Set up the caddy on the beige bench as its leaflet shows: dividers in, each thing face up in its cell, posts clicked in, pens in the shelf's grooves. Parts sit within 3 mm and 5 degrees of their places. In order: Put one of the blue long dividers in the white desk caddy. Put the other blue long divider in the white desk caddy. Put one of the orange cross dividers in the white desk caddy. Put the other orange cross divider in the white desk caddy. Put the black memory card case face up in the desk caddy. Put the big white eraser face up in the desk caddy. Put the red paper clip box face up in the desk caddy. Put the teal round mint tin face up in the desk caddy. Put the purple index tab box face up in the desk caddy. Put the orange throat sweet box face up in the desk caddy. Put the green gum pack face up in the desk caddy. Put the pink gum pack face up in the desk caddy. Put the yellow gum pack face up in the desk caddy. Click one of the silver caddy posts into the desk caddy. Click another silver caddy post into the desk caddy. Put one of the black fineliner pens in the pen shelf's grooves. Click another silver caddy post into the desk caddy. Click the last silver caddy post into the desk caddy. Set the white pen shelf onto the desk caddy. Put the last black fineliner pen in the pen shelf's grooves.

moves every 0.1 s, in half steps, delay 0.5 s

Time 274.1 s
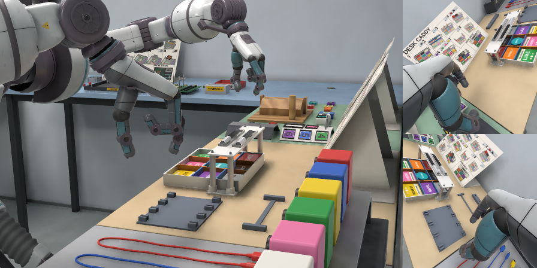C514 R477565492499600500596501526038t521518653i521598654m509554593e351527433 L532565647499600501443499582038t523483643i522402645m509446593e450531756

hold
hold
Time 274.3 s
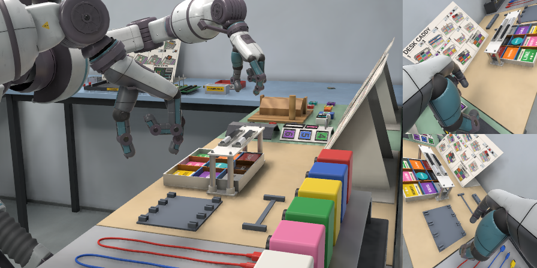C514 R477565492499600500596501526038t521518653i521598654m509554593e351527433 L532565647499600501443499582038t523483643i522402645m509446593e450531756

done
